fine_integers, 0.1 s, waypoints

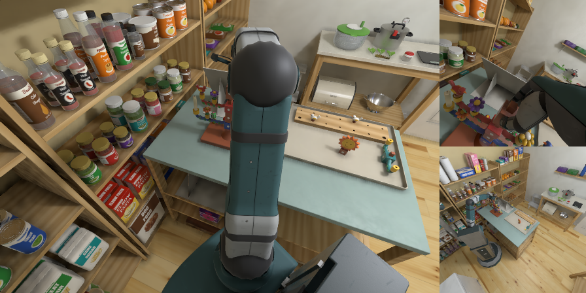R 532 -389 313, 22 13 -97, 48 -88 -1, 18, tips 15 23 125, 15 68 125, 7 44 64. Base. Head -40 49. Camera 0 122 776, 50 -43 -75, -64 -76 0
53178,-38928,31287,-29511,-7571,-3856,1785,1505,2321,12467,1537,6772,12533,659,4440,6354,0,0,0,-7003,8499

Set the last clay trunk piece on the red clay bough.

53160,-38846,31202,-29456,-7647,-3782,272,1541,3127,12336,1617,6047,12363,661,4449,6356,-50,0,9,-7001,8499
